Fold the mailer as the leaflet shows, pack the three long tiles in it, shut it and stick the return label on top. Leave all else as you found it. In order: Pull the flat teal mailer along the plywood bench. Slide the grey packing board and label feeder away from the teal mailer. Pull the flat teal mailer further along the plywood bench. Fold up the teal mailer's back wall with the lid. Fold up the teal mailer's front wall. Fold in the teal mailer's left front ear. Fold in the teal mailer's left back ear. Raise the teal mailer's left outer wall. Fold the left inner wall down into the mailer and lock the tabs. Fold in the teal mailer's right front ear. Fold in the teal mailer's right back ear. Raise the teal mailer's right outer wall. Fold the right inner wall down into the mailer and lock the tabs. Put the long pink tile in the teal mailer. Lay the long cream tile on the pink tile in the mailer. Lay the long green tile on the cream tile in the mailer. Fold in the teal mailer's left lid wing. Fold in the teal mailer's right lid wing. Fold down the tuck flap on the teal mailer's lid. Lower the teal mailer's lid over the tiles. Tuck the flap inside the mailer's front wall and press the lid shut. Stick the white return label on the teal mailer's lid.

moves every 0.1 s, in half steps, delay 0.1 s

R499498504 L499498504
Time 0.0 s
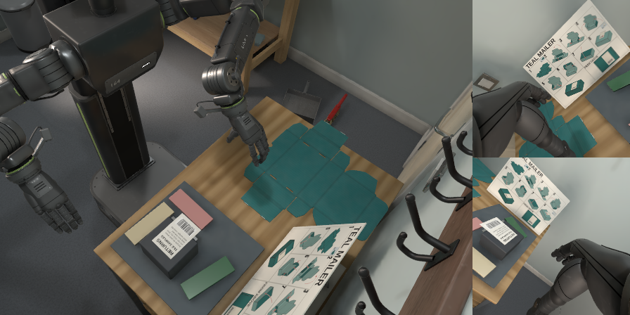C556 R412690340500600500574500433081t513490603i518589604m503590605r489590602l476588586e329676376 L513690384500600500426500567080t513510603i518411604m503410605r489410602l476412586e512636475

R499492504 L499494504
R499478504e502480499 L499480504e499484498
R501462502e502464499 L499462502e499468498
R501450502e502450499 L499450502e501454498
R501452504e500450500 L501452504e501452496
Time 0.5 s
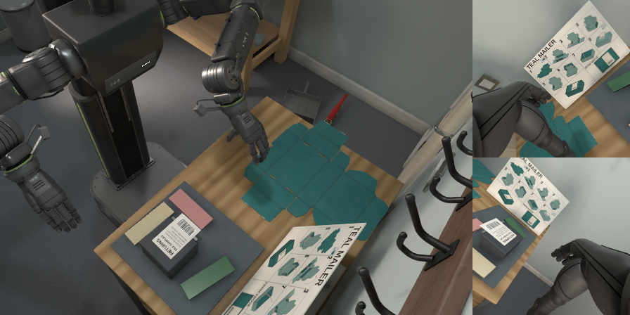C556 R412686340500600500574500433081t513490603i518589604m503590605r489590602l476588586e330672376 L513687384500600500426500567080t513510603i518411604m503410605r489410602l476412586e512633475

R499466504e500464500 L501466504e501466498
hold
hold
hold
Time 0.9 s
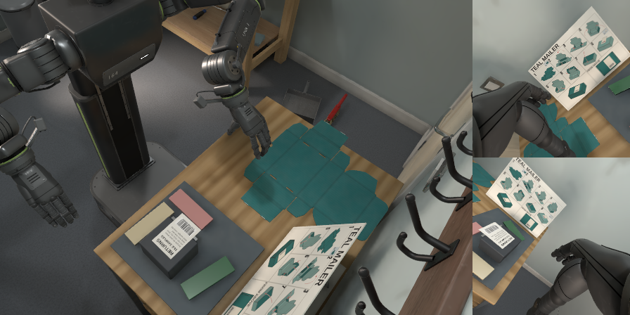C556 R412681340500600500574500433081t513490603i518589604m503590605r489590602l476588586e329668376 L513682385500600500426500567080t513510603i518411604m503410605r489410602l476412586e512628475

hold
L499498504
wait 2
B499506496
B497519489
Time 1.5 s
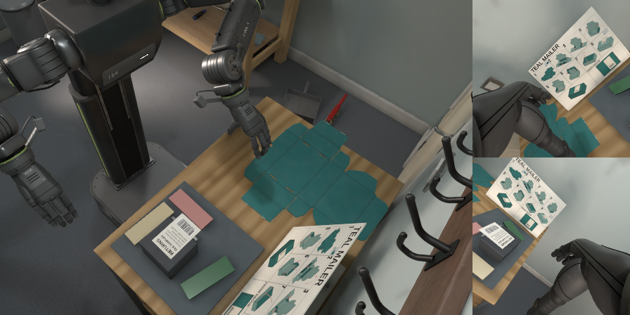C556 R412682340500600500574500433081t513490603i518589604m503590605r489590602l476588586e330668377 L513682384500600500426500567080t513510603i518411604m503410605r489410602l476412586e512628475

R502496507 B494535480
B492547473
B491556468
B490559466
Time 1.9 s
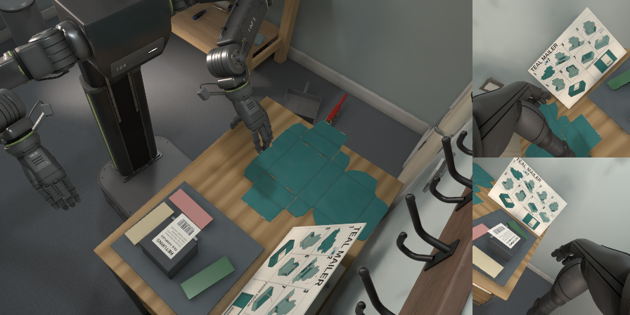C556 R412681356500600500569500428081t513490603i518589604m503590605r489590602l476588586e332668397 L516682393500600500431500572080t513510603i518411604m503410605r489410602l476412586e522628483

B491557467
B492549471
B494537478
B496522487
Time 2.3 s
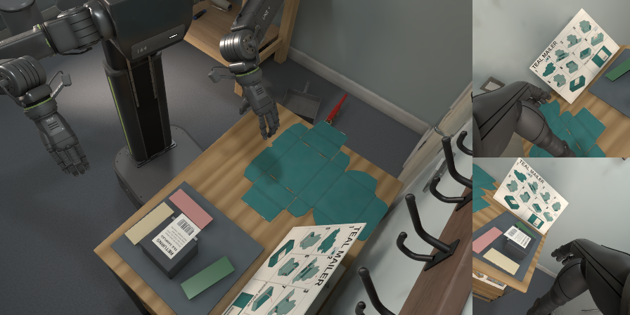C556 R414681374500600500563500422081t513490603i518589604m503590605r489590602l476588586e337668422 L520682402500600500437500578080t513510603i518411604m503410605r489410602l476412586e532628490

hold
hold
hold
hold
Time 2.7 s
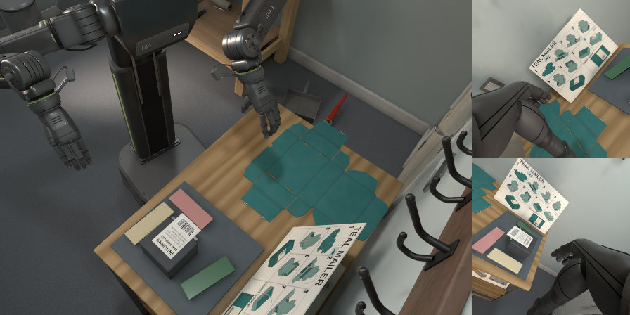C556 R413682374500600501562500422081t513490603i518589604m503590605r489590602l476588586e338668424 L519682401500600500438500578080t513510603i518411604m503410605r489410602l476412586e534628491

hold
hold
hold
hold
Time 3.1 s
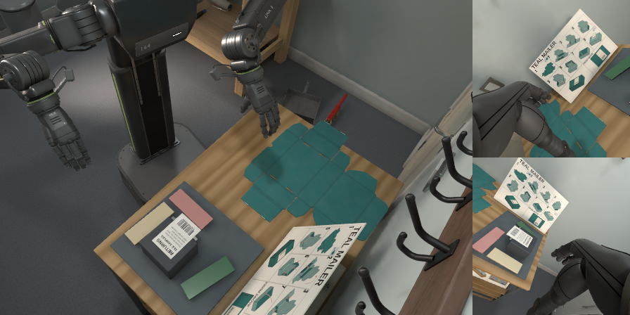C556 R413681375500600500562500422081t513490603i518589604m503590605r489590602l476588586e338668424 L520682402500600500438500578080t513510603i518411604m503410605r489410602l476412586e534628491

hold
E505505
E526522
E556546
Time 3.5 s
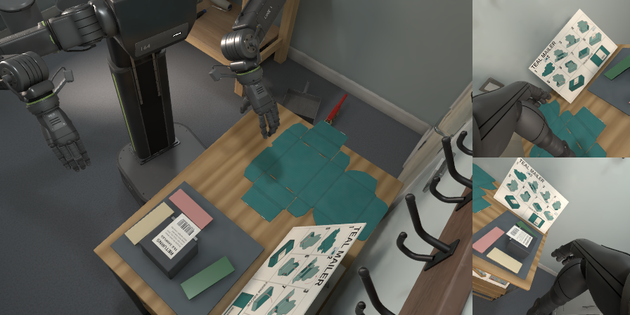C556 R413681374500600500562500422081t513490603i518589604m503590605r489590602l476588586e338668424 L520682402500600500438500578080t513510603i518411604m503410605r489410602l476412586e534628491

E582567
E589573
E573560
hold
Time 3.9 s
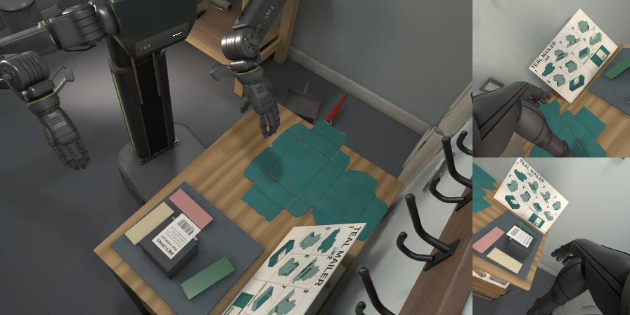C556 R413681374500600500562500422081t513490603i518589604m503590605r489590602l476588586e338668424 L520682402500600500438500578080t513510603i518411604m503410605r489410602l476412586e534628491

hold
hold
hold
hold
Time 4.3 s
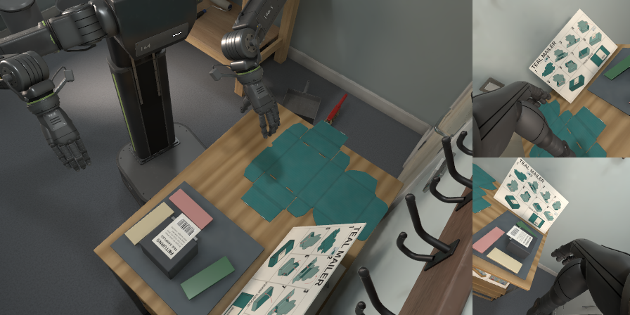C556 R413681374500600500562500422081t513490603i518589604m503590605r489590602l476588586e338668424 L520682402500600500438500578080t513510603i518411604m503410605r489410602l476412586e534628491

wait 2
Rt503501501i500502499
Rt526517502i501508496m500506499r500502499
Rt547543492i503521488m500515496r499510496l498503498
Rt546566476i504528481m500529488r498517493l495508494
Rt518576462i504524481m500529486r496527483l492513489
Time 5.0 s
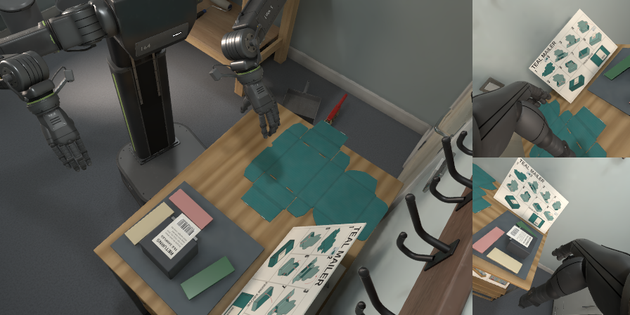C556 R413681374500600500562500422073t549514602i519601599m503600603r489596600l476589585e337668424 L520682402500600500438500578080t513510603i518411604m503410605r489410602l476412586e534628491

Rt492559466m500519488l492514486
Rm500509492l494509490
Rm501506494r499505494l497504495
Rt492505498i500503496m501504496
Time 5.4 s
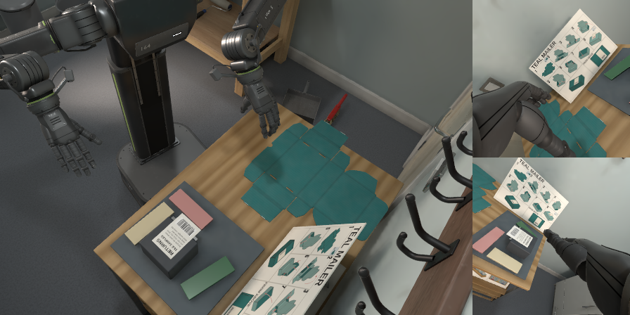C556 R413681374500600500562500422025t553583565i522617586m503625589r485619585l467601575e337668424 L520682402500600500438500578080t513510603i518411604m503410605r489410602l476412586e534628491

Rt495503499 Lt503499501i500498499
Rt496502500m500501499 Lt526483502i501492496m500494499r500498499
Lt547457492i503479488m500485496r499490496l498497498
Rt499501499 Lt546434476i504472481m500471489r498483493l495494495
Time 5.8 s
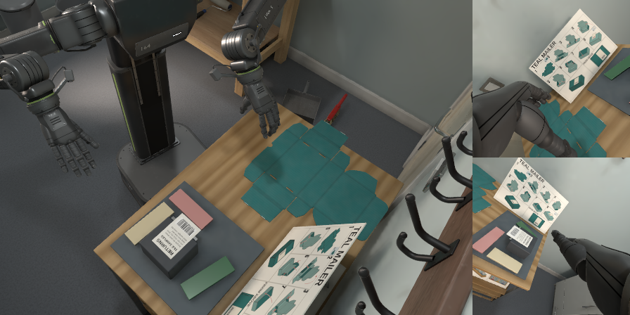C556 R413681374500600500562500422024t547587563i522617585m504629585r485621582l467601574e337668424 L520682402500600500438500578080t528503605i518408603m503407605r489409602l476412586e534628491

Lt518424462i504476481m500472487r496473483l492488490
Rl500502498 Lt492441466m500480488l492487488
Rt501500500 Lm500490491l495491491
Rl500502498 Lm500494493r499495495
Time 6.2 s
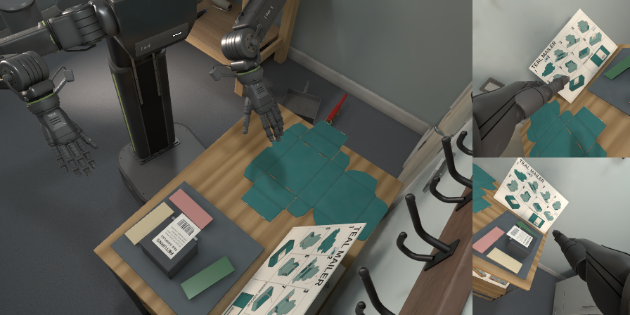C556 R413681374500600500562500422023t547587562i522617585m504629585r485621582l467602573e337668424 L520682402500600500438500578029t559422567i522383586m503376591r486382586l468401577e534628491

Rl500502498 Lt491495498r500498497l499498497
Rl499502498 Lt494497499i500497496
Rt499500500 L501502503501504503500r500498498
L501508503504512505500t499499499r500498497e513522498
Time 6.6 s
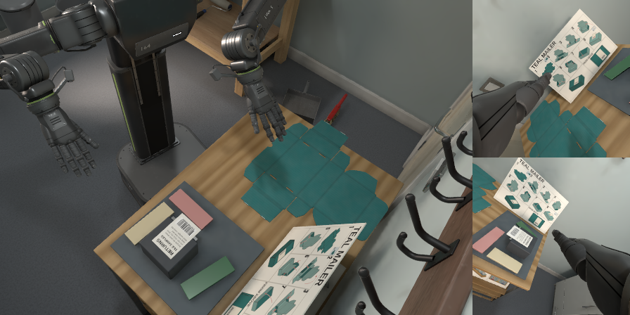C556 R413681374500600500562500422024t547587562i522618585m504629585r485621582l466604571e337668424 L520682402500600500438500578024t547413563i522383585m503371585r486380585l468400576e534628491

Rl500499500 L502516501507522511500l499497496e526542499
Rl500499501 L506526501511532516500e538564499
L515534502512542523500e547586502
L529544506510552527500e554604511
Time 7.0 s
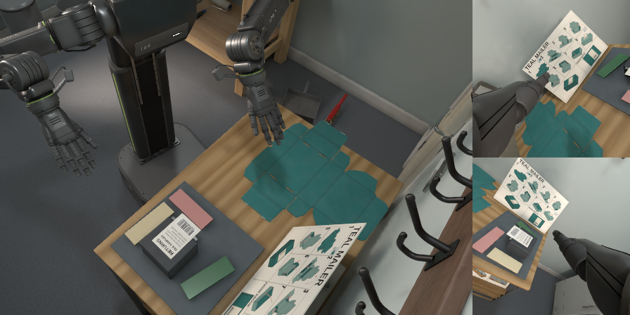C556 R413681374500600500562500422024t546587562i522618585m504629585r485621582l466604571e337668424 L520684402494600505448493585023t547413562i522382585m503371585r486380584l467399575e539636491

L550552513506558529500e558626520
L576564524499562530500e559642537
L604578536490564529500e556654547
L632596552483560525500e547658565
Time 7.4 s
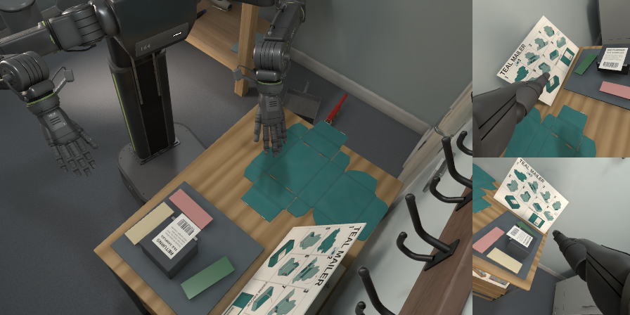C556 R413681374500600500562500422024t546587562i522618585m504629585r485621582l466603571e338668424 L527693403482598512478484596023t547413562i522382585m503371585r486380585l467399574e548656495

Ri500503497 L654614573474556520500e537658578
L672632597470548512500e527652592
L680644623466540503500e517640605
Ri501502497 L679652645465532493500e507624613
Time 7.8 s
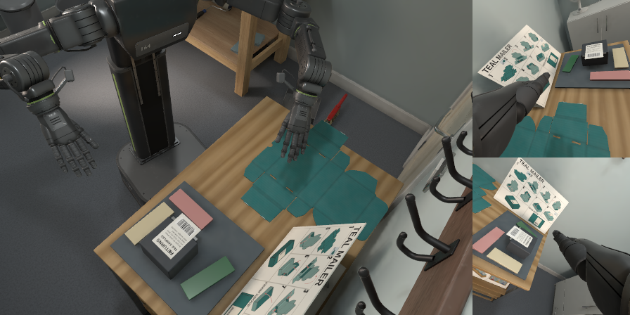C556 R413681374500600500562500422025t546587562i522620582m504629585r485621582l466603571e337668424 L550710413474596506509496600023t547413562i522382585m503371585r486380585l467399574e553680509

L671650662467526485500e499602616
L656642672470520480500e493584610
Ri500501498 L637624672475516476500e488566602
L616606662480512474500e486548590
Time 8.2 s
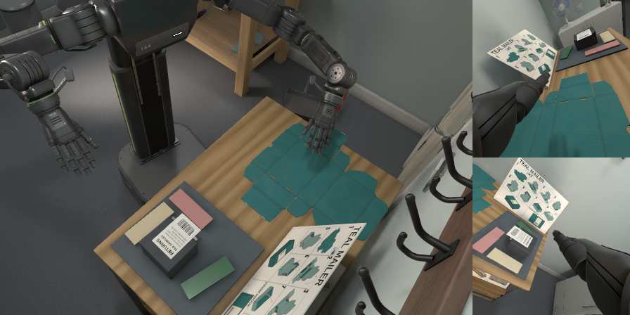C556 R413681375500600500562500422025t546587562i523620583m504629585r485621582l466603571e337668424 L576732437480598492522513597023t547413562i522382585m503371585r486380585l467399574e553695527

L592584643486508473500e488536574
L567560614490506478500
L544540579494504483500
L524520547
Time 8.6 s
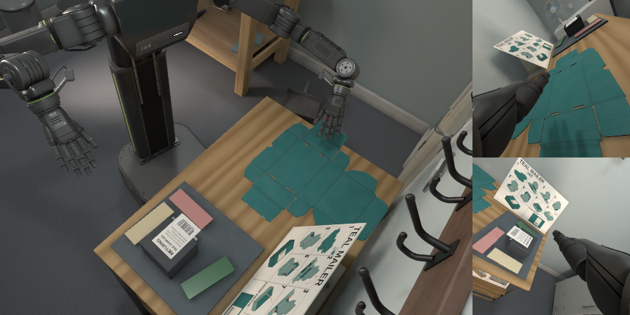C556 R413681375500600500562500422024t546587562i522619584m504629585r485621582l466603571e337668424 L591745458491598484529518594023t547413562i522382585m503371585r486380585l467399574e551699537

hold
hold
L501500503
hold
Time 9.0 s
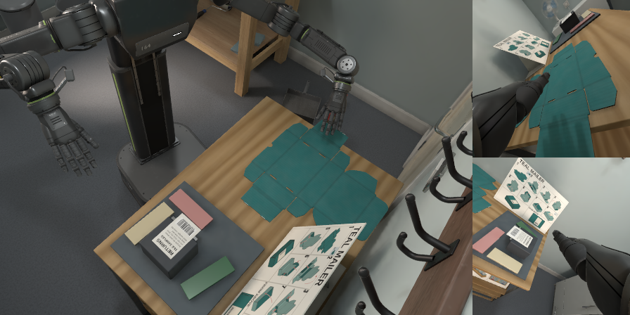C556 R413681375500600500562500422024t546587562i522619584m504629585r485621582l466603571e337668424 L594748462495598483530517594023t547413562i522382585m503371585r486380585l467399574e551700539

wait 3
R494502499501502498500
R488508493502504497500
R481518484504506493500
R476526479506508490500e496526511
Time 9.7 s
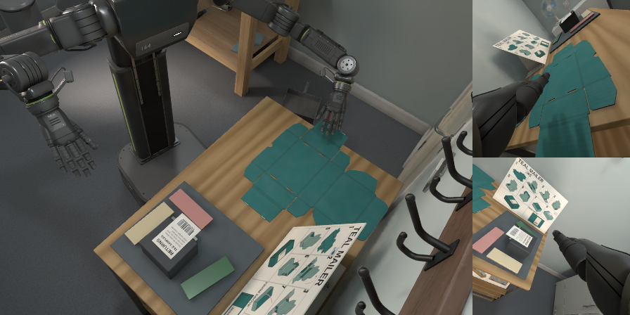C556 R412682374501600501561500421024t546587562i522619583m504629585r485621582l466603571e337669425 L594748462495598484530517594023t547413562i522382585m503371585r486380585l467399574e551700539

R470538473509508489500e495536513
R467548466509510485500e495548516
R466564463513510482500e496556519
R469580463514512476500e499566521
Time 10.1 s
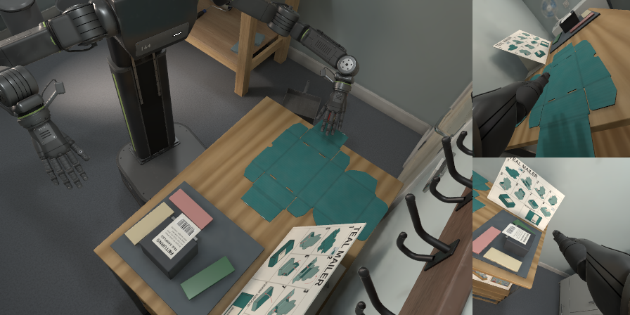C556 R408689369509599506557500418025t546587562i522619583m504629585r485621582l466603571e336675428 L594747462495598484530517594023t547413562i522382585m503371585r486380585l467399574e551700539

R477596463518510473500e505576519
R493614465517508471500e517588515
R516628470518504469500e530598508
R544642477519500467500e544606500
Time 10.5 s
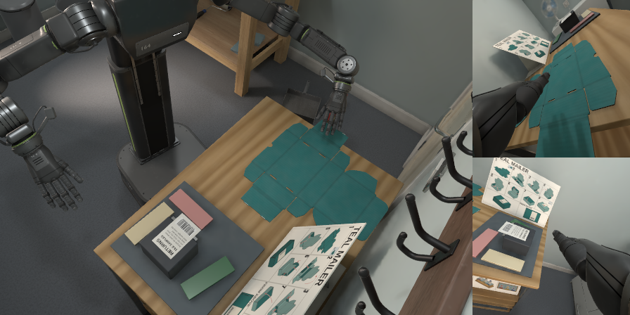C556 R406705363524596515553500415025t546587562i522619583m504629585r485621582l466603571e337688430 L594747462495598484530517594023t547413562i522382585m503371585r486380585l467399574e551700539

R578650486519496467500e561610492
R616652497519488467500e578610481
R654646510517482468500e598606472
R690634524513474470500e615598463
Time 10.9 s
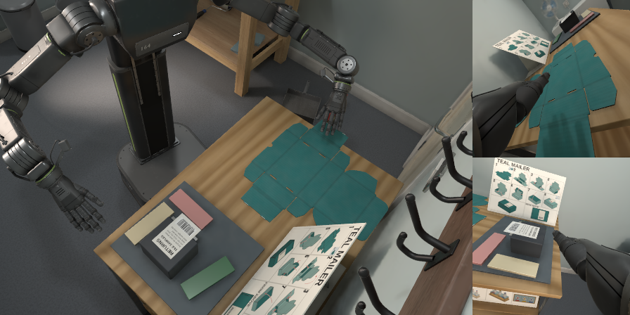C556 R421729362539588527557500418025t546587562i522620583m504629585r485621582l466603571e348704428 L594747462495599484530517594023t547413562i522382585m503371585r486380585l467399574e551700539

R722616541509466473500i500501498e631584455
R747596558502460478500e644568448
R758572574495454481500i500502497e655548443
R762556592488450486500e660528441
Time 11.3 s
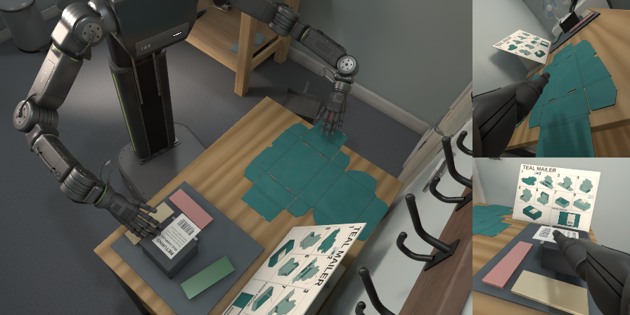C556 R454743368545582535569493428025t546587562i522619584m504630584r486628573l458601572e367716422 L593747462495598483530517594023t547413562i522382585m503371585r486380585l467399574e551700538

R771546604483440493500i500502497r499493510l507502500e674510437
R765536609478434501500m499497504r498490514l512503500e676490437
R744524611473432507500m498495507l514505498e677472439
R708512604464434509500m499496504r497485521l512506496e667454445
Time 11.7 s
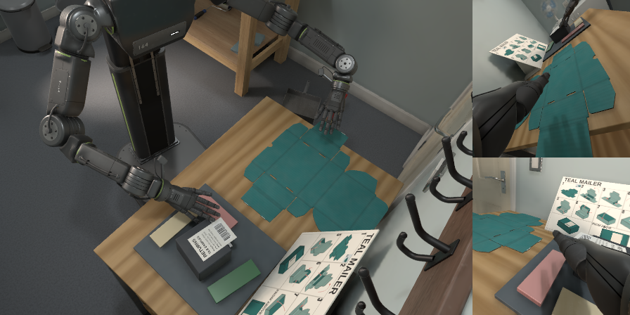C556 R494749384538585537586483451025t546587562i522619584m504630585r486626576l463599575e391717413 L593747462495598484530517594023t547413562i522382585m503371585r486380585l467399574e551700538

R668496588459440510500m500499501r498493509l507505496e650440454
R629486577454448507500r500500499l501501499e628434465
R601482560452456506500r501503497l498500500e611432473
R584486543455462506500r501503497e597434481
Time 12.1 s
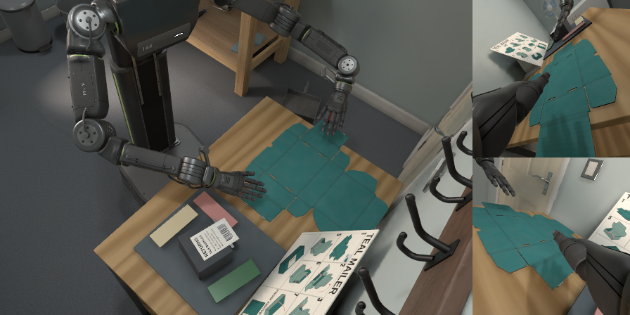C556 R518749396524594525596480483024t546587562i522619584m504629586r485620583l468603572e413707406 L594747462495598483530517594023t547413562i522382585m503371585r486380585l467399574e551700539

R570488527456468507500e583438486
R555490517462474505500e568446491
R539490509467480504500e552454494
R526490504476486502500e537464496
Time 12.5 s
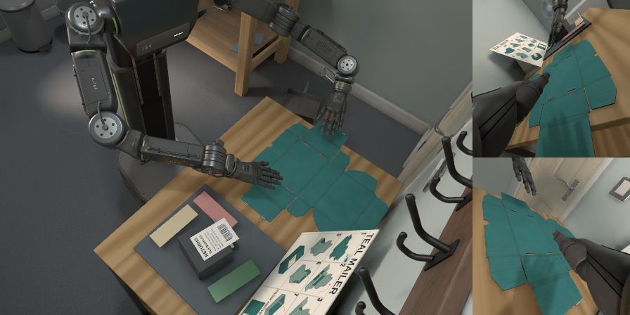C556 R528748399518598508598482502024t546587562i522619584m504629586r485622582l466603572e424699404 L594748462494598484530517594023t547413562i522382585m503371585r486380585l467399574e551700539

R513492501483492501500
hold
R502496501496498500500
hold
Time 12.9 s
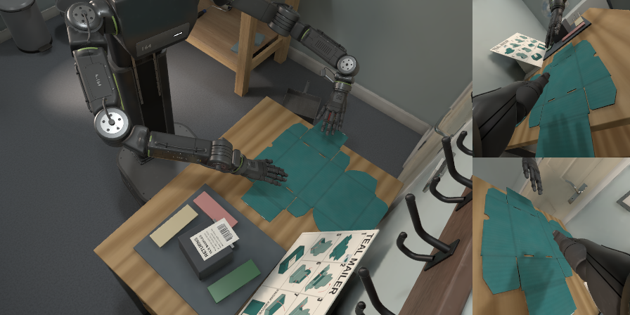C556 R530747398517599501598483507024t546587562i522619584m504629586r485622582l466603572e426696404 L594748462494598483530517594023t547413562i522382585m503371585r486380585l467399574e551700539

R497498501
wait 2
R495522501 L495520501
R495544501 L495542501
R495558501 L495556501
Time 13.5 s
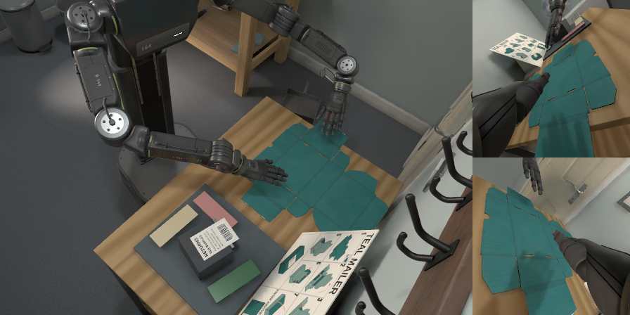C556 R529750398517598501598483507024t546587562i522619584m504629586r485622582l466603572e427697404 L594750462494598483530518594023t547413562i522382585m503371585r486380585l467399574e551701538

R496558502 L495556501
R496548502 L495546501
R495536501 L495536501
R495522501
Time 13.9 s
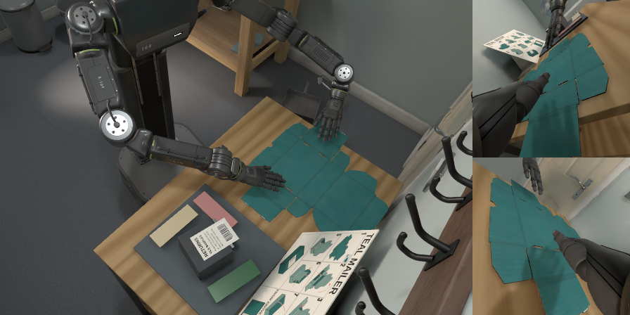C556 R529758398517598502598483507024t546587562i522619583m504629586r485622582l466603572e428701407 L593758462494598483530518594023t547413562i522382585m503371585r486380585l467399574e549704536

hold
L497502501
Ri501502497
hold
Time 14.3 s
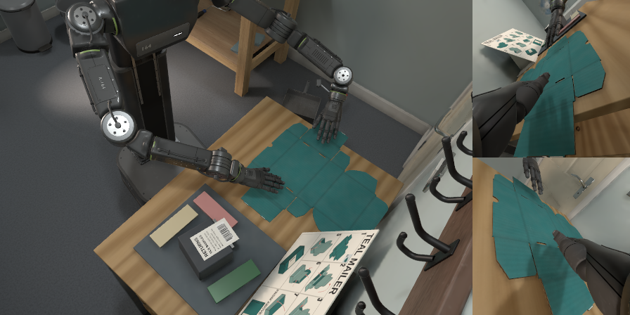C556 R529760398517598501598483507024t546587562i523619583m504629586r485622582l466603572e428702408 L593760462494598483530517594023t547413562i522382585m503371585r486380585l467399574e549704535

hold
Ri500502497
hold
R495496501 L495496501
L495494501
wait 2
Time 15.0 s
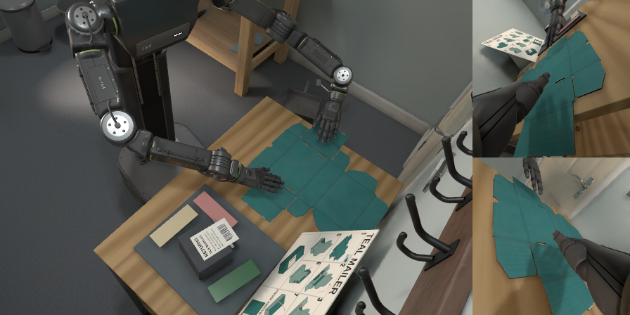C556 R529760398517598501598483507024t546587562i522619584m504629586r485622582l466603572e427702407 L593759462494598483530517594023t547413562i522382585m503371585r486380585l467399574e549704536

hold
hold
R496520502 L496522500
R495540504 L493544500499502497500
R495556504 L493560500
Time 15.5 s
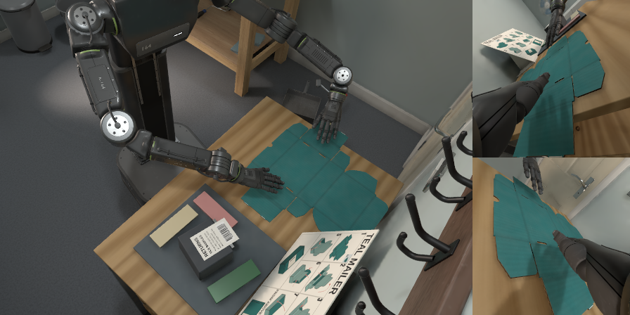C556 R529762399517598501598483507024t546587562i522619584m504629586r485622582l466603572e428703408 L593762462495598483530518594023t547413562i522382585m503371585r486380585l467399574e548705534

R495558501 L494560499
R495542501 L496542500
R494524503 L493522500
R484512507i500501499r500498502 L483514506i500499498
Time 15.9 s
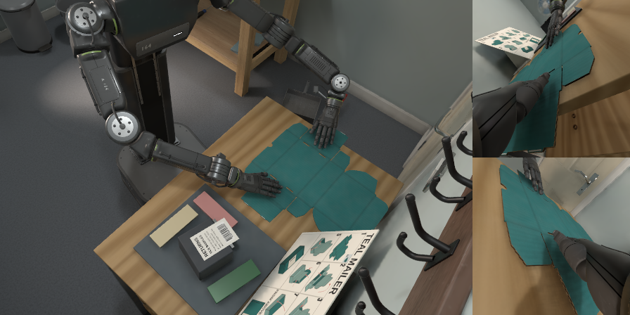C556 R528768399518598501598482507026t546587562i522621582m503631583r485623581l466603572e429706411 L593768462495598481531519593025t547413562i521380582m503370584r485379583l467399574e547707530

R475510511i501497503r500498502 L472512511504498500500m501501502
R460508516i501499500m501497504r500498502e463496480 L457510518i502499499m502501502
R448506521500496504500i501498502r500498501 L444508525i503500500r501503503
R439504524i502499501m502496505 L433506530505500499500i504500499m503504505r502501500
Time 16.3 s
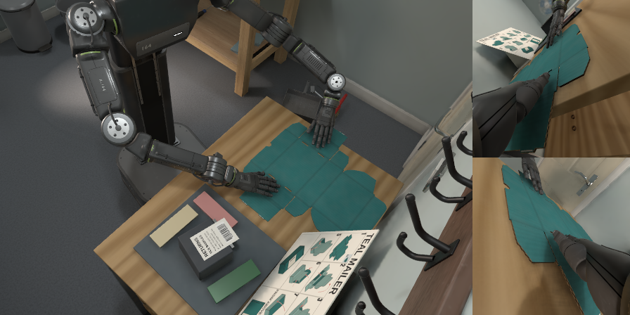C556 R524769401519598501598481507027t546587562i522622579m503632582r485623580l466603572e424706409 L588769464495598481529520594027t547413562i521378579m502368582r483377581l467399574e545709538

R434504526m502494507r501498503 L427506533r503503503
R430504528501496503500i501498502r501498502 L420506536505500499500i503501500m503505506r503501500
R427504529501496503500i501497503m502493508 L417506539504500500500i502502501r504504502e488486586
R423504531r500497503 L411506540506500501500i501502501m503506507r503502500
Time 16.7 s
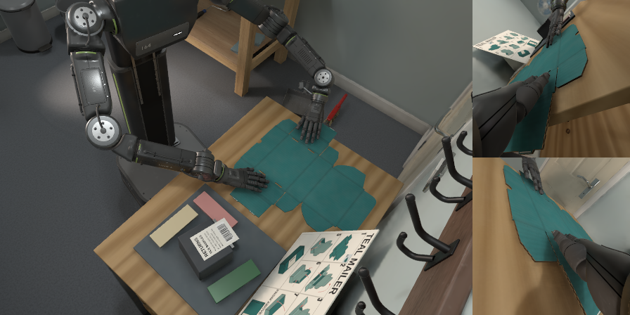C556 R515769405519598501598481509027t546587562i523622580m503631582r485623580l466603572e414706406 L578769469496598481528519594027t547413562i524378578m503368582r484377580l467399574e543709552

R420506534501496505500m502493508r500499502 L408506541506498501500
R417506534501496505500i500497503m502492509 L408504541i499502502m503507508r502503501
R417506534501494505500i500498502r500497503 L407504543504498500500i499502503m503507509r501502500
R417506534m502491509r501496504 L407506543i499503504m503508509r501501501
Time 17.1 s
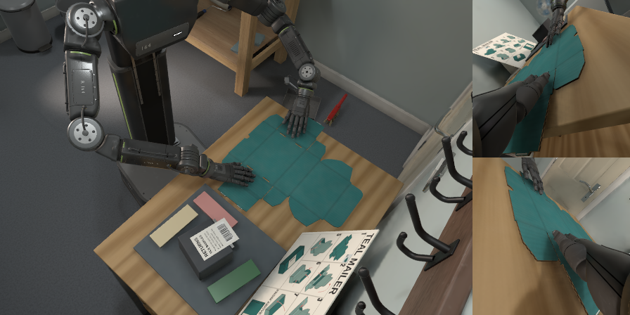C556 R503769409519598502598481511026t546587562i523621580m504631583r485623581l466603572e402707405 L565769475496598481525519595027t547413562i524379579m503368582r486379579l467398574e541705565

R418506533500494504500m501491509 L407506543504500500500m503508510r500501502
R418506533i500499502m501490510r501497504 L408506541504500500500i500503504
R421506532m501491509r501496504 L411506540504500500500i500503504
R423506531501496505500r501497504 L414506540504500500500i501503504m504509510r500501503
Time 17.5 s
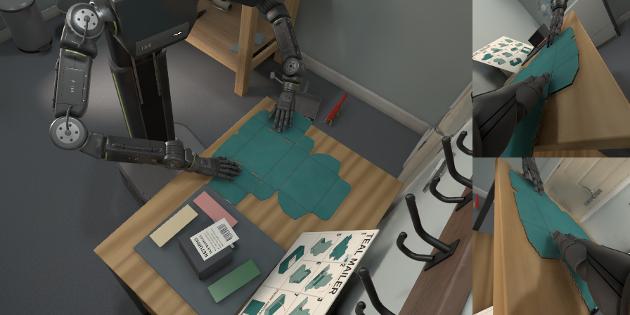C556 R492769414520598502597480513026t546587562i523621580m504630584r485622582l466603572e391707405 L553769481497598480523520595026t547413562i522379580m501369583r486379580l467398574e540698574

R427506529i499497503 L415506538506500501500i501503504m506509510
R431508526501496505500m501491510 L421506535i502505506m507509510r500501503l500501500
R436508525 L427506533i502504505m507509509r500502503
R442508524i500497503m502490510r500497503 L435506531506502501500
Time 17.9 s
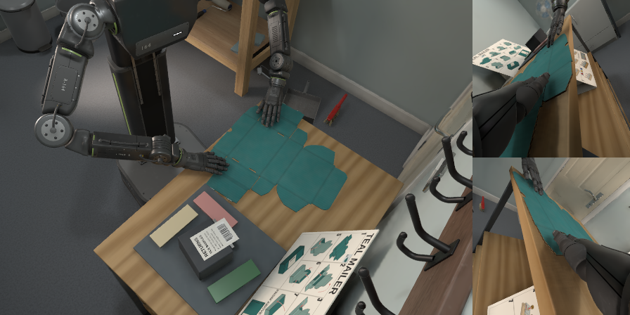C556 R482769418519598502597480514026t546587562i522620581m503630584r485622582l466603572e381705406 L542769486497598480521520596025t547413562i521380581m502370585r485378581l467400575e540692578

R448508521m502489511 L443508526i503503504l499497496
R461508514501496505500i501497504 L457508518m508510509
R474504508m503489511 L472504511
R485486505 L484484507
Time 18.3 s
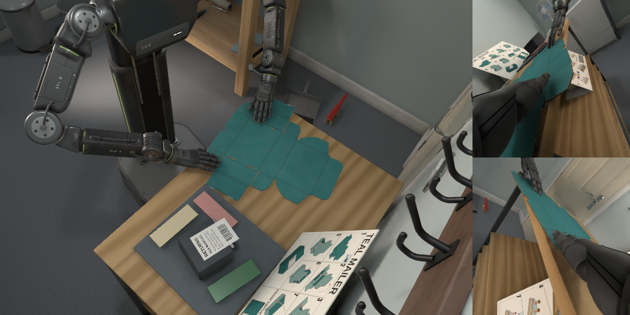C556 R476769421520598503597480515025t546587562i522620582m503630585r485621582l466603572e376704407 L535769489496598479520521596024t547413562i522380582m502371585r485379582l467399574e540688580

R490464506i501498502 L495464504i503504504m507511510
R482448522498496508500 L520448498505504499500i502502502r500500501
R471442545498492508500i500502498r500501499 L548442489501504498500i500499498m503508507r500499499
R458454571497488510500i500502497m500502498r500502497 L582456479496504500500i498497496m498499499
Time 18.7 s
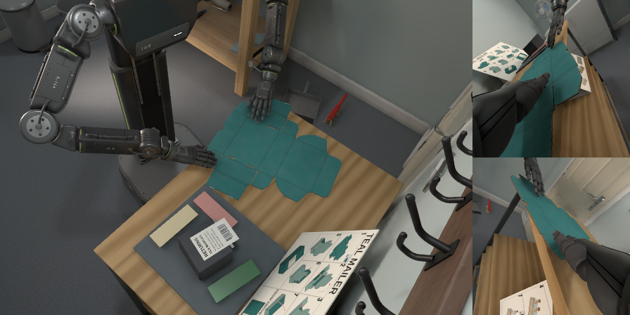C556 R474763423517599503597483517019t546587562i523618584m506619595r485619585l466603572e374702407 L537763488496598482522519596018t547413562i524383585m509382595r485379583l467399574e543682579

R451470587498486511500i500502498m498506494 L605476472492504502500i498497496m495493494r500498498
R445484597498484511500m498508493r500502498 L618492465489504503500m495492493r500498497
R444492599498484511500m499506494 L624502464488504505500m497494495e489590463
R447506594498484511500 L625506462487504502500m499496497e493594445
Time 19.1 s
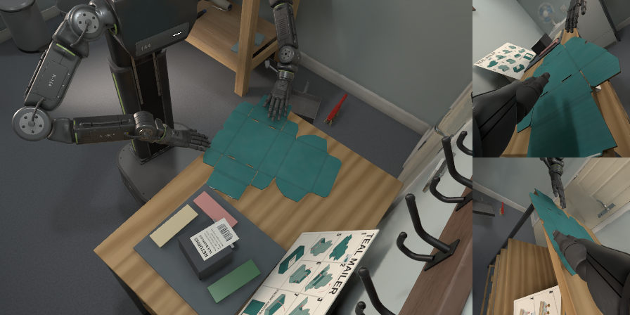C556 R466759437511599502596489525025t546587562i523621581m504628587r485622581l466603572e370701408 L554760483494597477524523594023t547413562i523380581m504374588r486380584l467398574e541691577

R453518584499486509500 L622512458487504502500m499497497e499588427
R466520557m500499500 L614528453
R481514533m500499500 L600542450
R490506513499498502500m500503496 L567540461498500499500
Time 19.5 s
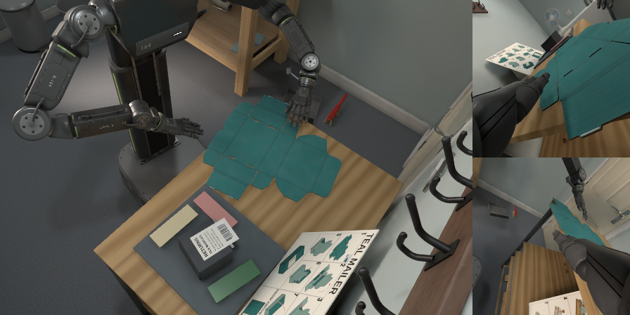C556 R460761448507600502595492530023t546587562i523620582m504624591r485622582l466603572e368704411 L573764476492596472525529592025t547413562i523380581m503371586r486380585l467398574e541704564

L536526475l500501500
hold
hold
Ll500497496
